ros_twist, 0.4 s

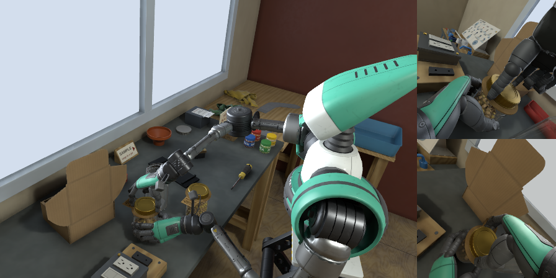R 549 33 122, 0 0 -100, 100 -9 0, 71, tips 15 4 125, 25 89 125, 7 91 125, -10 43 56, -22 42 51. L 543 35 60, 80 -47 -38, -50 -86 1, 79, tips 14 -1 125, 21 -95 127, 4 -94 126, -12 -92 122, -28 -94 107. Base. Camera 231 819 862, 15 -86 -49, -97 -23 11

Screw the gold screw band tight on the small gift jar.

right_twist: {linear: {x: 0.002, y: 0.006, z: 0.003}, angular: {x: 0.02, y: -0.01, z: -0.01}}
right_gripper: {position: 0.056}
right_thumb: {thumb_x: 0.003, thumb_y: 0.003, thumb_z: -0.002}
right_index: {index_x: 0.000, index_y: 0.000, index_z: 0.000}
right_middle: {middle_x: 0.000, middle_y: 0.000, middle_z: 0.000}
right_ring: {ring_x: 0.000, ring_y: 0.000, ring_z: 0.000}
right_little: {little_x: 0.000, little_y: 0.000, little_z: 0.000}
left_twist: {linear: {x: 0.000, y: -0.002, z: 0.003}, angular: {x: 0.01, y: -0.01, z: -0.02}}
left_gripper: {position: 0.064}
left_thumb: {thumb_x: 0.000, thumb_y: 0.000, thumb_z: 0.000}
left_index: {index_x: 0.000, index_y: 0.000, index_z: 0.000}
left_middle: {middle_x: 0.000, middle_y: 0.000, middle_z: 0.000}
left_ring: {ring_x: 0.000, ring_y: 0.000, ring_z: 0.000}
left_little: {little_x: 0.000, little_y: 0.000, little_z: 0.000}
cmd_vel: {linear: {x: 0.000, y: 0.000}, angular: {z: 0.000}}
